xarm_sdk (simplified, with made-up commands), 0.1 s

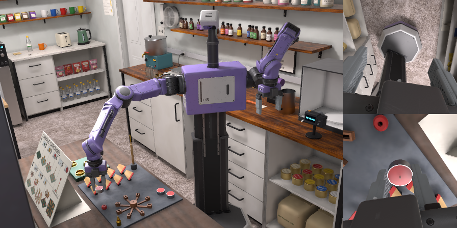R 502 -634 84, 0 0 -100, 2 -100 0, 36. L 424 183 357, 0 0 -100, 25 -97 0, 94. Base. Camera 1908 -370 987, -92 6 -38, 9 99 -7
right.set_servo_cartesian([501.9, -634.1, 83.8, 179.9, -0.2, 1.1])
right.set_gripper_position(325)
left.set_servo_cartesian([424.5, 183.2, 357.0, -179.9, 0.2, 14.4])
left.set_gripper_position(850)
base.move(0.0, 0.0, 0.0)

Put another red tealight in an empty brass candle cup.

right.set_servo_cartesian([456.2, -658.9, 108.9, 180.0, 0.0, 1.0])
right.set_gripper_position(289)
left.set_servo_cartesian([424.0, 183.3, 357.3, -180.0, 0.2, 14.4])
